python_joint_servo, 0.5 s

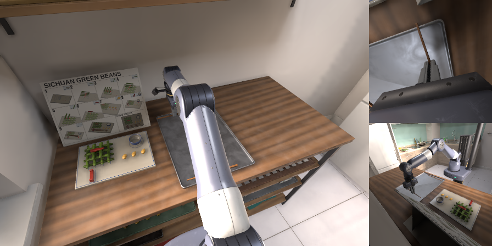R joints 3 66 34 0 80 85, 707 -30 62, 0 0 -100, 100 4 0, 5. Torso joints 505. Base. Camera 20 129 674, 68 -21 -70, -30 -95 0
arm.servo_j([0.047, 1.156, 0.588, 0.000, 1.400, 1.484])
arm.gripper.move(0.005)
torso.move(0.505)
base.move(0.000, 0.000, 0.000)

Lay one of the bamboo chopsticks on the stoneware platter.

arm.servo_j([-0.102, 0.941, 0.895, 0.017, 1.311, 1.628])
arm.gripper.move(0.004)
